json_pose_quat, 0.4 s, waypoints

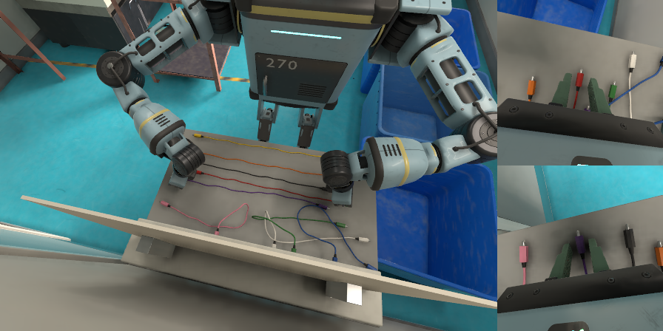R 424 -359 15, -1 -47 -88, -100 1 1, 30. L 398 230 56, 1 47 -88, 100 -4 -1, 30. Base. Camera 675 -15 765, -42 -12 -90, -21 98 -3
{"right": {"position": [0.424, -0.359, 0.015], "rotation": [0.174, 0.685, -0.687, 0.168], "gripper": 0.030}, "left": {"position": [0.398, 0.230, 0.056], "rotation": [0.170, -0.702, -0.670, -0.171], "gripper": 0.030}, "base": [0.000, 0.000, 0.000]}

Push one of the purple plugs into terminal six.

{"right": {"position": [0.424, -0.359, 0.013], "rotation": [0.173, 0.684, -0.688, 0.169], "gripper": 0.000}}
